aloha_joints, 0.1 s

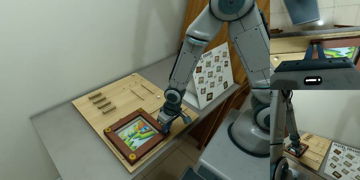R joints -21 32 -1 141 7 7 21, 357 107 76, 0 0 -100, 13 99 0, 18. Torso joints 592. Base. Camera 140 612 731, 49 -60 -63, -75 -66 4
[-0.361, 0.567, -0.019, 2.457, 0.116, 0.117, 0.359, 0.16, 0.592, 0.000, 0.000, 0.000]

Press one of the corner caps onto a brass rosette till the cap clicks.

[-0.363, 0.567, -0.020, 2.457, 0.117, 0.116, 0.360, 0.27, 0.592, 0.000, 0.000, 0.000]
